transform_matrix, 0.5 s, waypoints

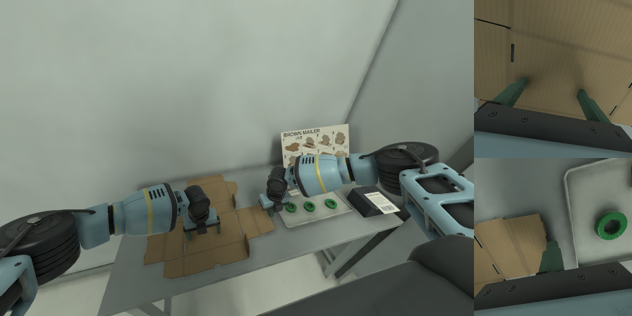R 477 -263 25, 1 -1 -100, 1 -100 1, 0. L 467 23 15, 0 0 -100, 0 -100 0, 100. Base. Head -15 37. Camera 131 -22 627, 77 -20 -61, -25 -97 0
right matrix: 1.000 0.007 0.010 0.477 0.007 -1.000 -0.010 -0.263 0.010 0.010 -1.000 0.025; gripper: 0.000
left matrix: 1.000 -0.004 -0.002 0.467 -0.004 -1.000 0.000 0.023 -0.002 0.000 -1.000 0.015; gripper: 0.100
base: 0.000 0.000 0.000
head: -0.255 0.653

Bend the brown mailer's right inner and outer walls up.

right matrix: 1.000 0.007 0.008 0.478 0.005 -0.967 0.254 -0.224 0.009 -0.254 -0.967 0.063
left matrix: 1.000 -0.003 -0.005 0.467 -0.003 -1.000 0.001 0.023 -0.005 -0.001 -1.000 0.005
head: -0.254 0.653
